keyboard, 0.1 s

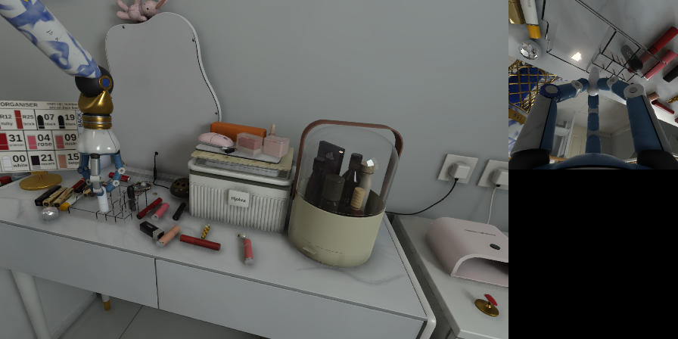R -352 328 582, 0 99 -15, 98 -3 -22, 16, tips 0 -16 146, 14 7 146, -14 9 146. Base. Camera 419, 3 39 92, 100 -9 0

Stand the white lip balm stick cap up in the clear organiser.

> f5 x15
